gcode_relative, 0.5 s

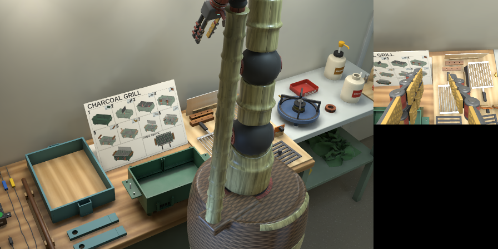R 548 -246 1391, 44 -7 -90, -15 -99 0, 45. Base. Camera -626 850 2216, 59 -52 -62, -63 -77 5

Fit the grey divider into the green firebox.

G91 G1 X-1.8 Y-4.8 Z-0.1 A0.1 B-0.1 C0.0 S45.4
M100 (base) -33.7 -80.3 0.0
